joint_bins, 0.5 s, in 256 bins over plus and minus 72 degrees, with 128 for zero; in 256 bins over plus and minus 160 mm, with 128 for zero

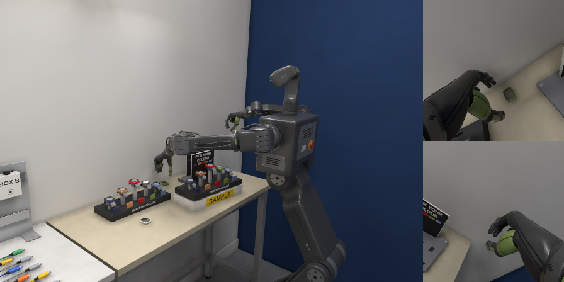R joints 96 74 -87 119 -131 57 -123, 538 -312 286, 38 0 -93, 93 0 38, 16, tips 15 31 125, 24 62 125, 6 62 125, -10 40 66, -22 39 59. L joints 81 28 -95 71 56 -53 55, 657 144 84, 1 -2 -100, -100 2 -1, 68, tips 15 -5 125, 24 -89 126, 6 -89 126, -10 -40 66, -22 -39 60. Torso joints 474. Base. Camera -523 1310 657, 58 -78 -23, -80 -60 3

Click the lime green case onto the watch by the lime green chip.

128 128 128 128 128 128 128 43 128 128 128 128 128 128 128 128 128 128 128 128 128 128 128 120 122 130 117 127 137 127 182 128 128 128 128 128 128 128 128 128 128 128 128 128 128 128 128 128 128 128
